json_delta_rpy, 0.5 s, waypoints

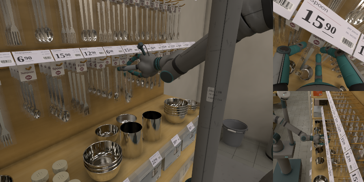R 172 678 410, 0 98 -18, 100 0 0, 40, tips 0 -56 182, 15 8 178, -14 8 178. Camera -432 88 552, 71 63 -31, 66 -75 -1

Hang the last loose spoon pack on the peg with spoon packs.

{"arm": {"position": {"x": 0.2, "y": 3.8, "z": -1.9}, "grip": 0.14, "thumb": {"thumb_x": 0.0, "thumb_y": 13.1, "thumb_z": -2.2}, "index": {"index_x": -1.2, "index_y": -8.4, "index_z": -2.5}, "middle": {"middle_x": 1.6, "middle_y": -8.5, "middle_z": -2.6}}}
